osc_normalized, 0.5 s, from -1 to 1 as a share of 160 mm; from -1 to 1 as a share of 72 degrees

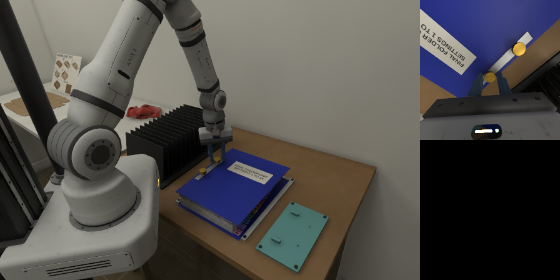R 368 289 77, -1 -1 -100, -100 0 1, 30. Base. Camera 275 -510 609, 8 87 -49, 99 -14 -8

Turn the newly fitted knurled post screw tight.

[-0.004, -0.002, 0.002, 0.007, 0.006, 0.790, 0.45, 0.000, 0.000, 0.000]
